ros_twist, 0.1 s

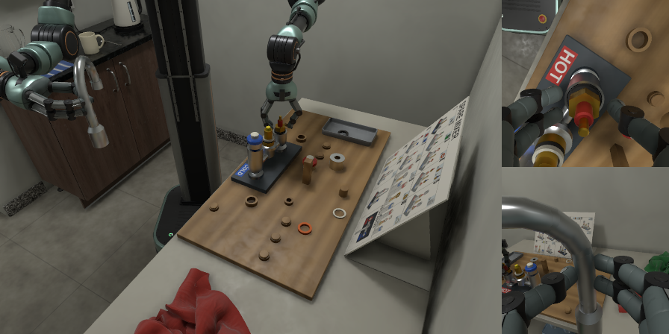R 605 -31 368, 14 97 -17, 99 -15 0, 13, tips 0 -15 144, 12 15 145, -12 14 145. L 301 382 121, 0 0 -100, -2 100 0, 42, tips 0 30 145, 12 -30 147, -12 -29 147. Base. Camera 1230 348 717, -77 -5 -64, -4 100 -3

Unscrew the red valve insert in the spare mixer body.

right_twist: {linear: {x: 0.000, y: 0.000, z: 0.000}, angular: {x: 0.00, y: 0.00, z: 0.00}}
right_gripper: {position: 0.000}
right_thumb: {thumb_x: 0.000, thumb_y: 0.000, thumb_z: 0.000}
right_index: {index_x: 0.000, index_y: 0.000, index_z: 0.000}
right_middle: {middle_x: 0.000, middle_y: 0.000, middle_z: 0.000}
left_twist: {linear: {x: 0.005, y: -0.004, z: -0.001}, angular: {x: 0.00, y: 0.00, z: 0.00}}
left_gripper: {position: 0.033}
left_thumb: {thumb_x: 0.000, thumb_y: 0.102, thumb_z: 0.028}
left_index: {index_x: 0.000, index_y: -0.074, index_z: 0.020}
left_middle: {middle_x: 0.000, middle_y: -0.072, middle_z: 0.020}
cmd_vel: {linear: {x: 0.000, y: 0.000}, angular: {z: 0.00}}
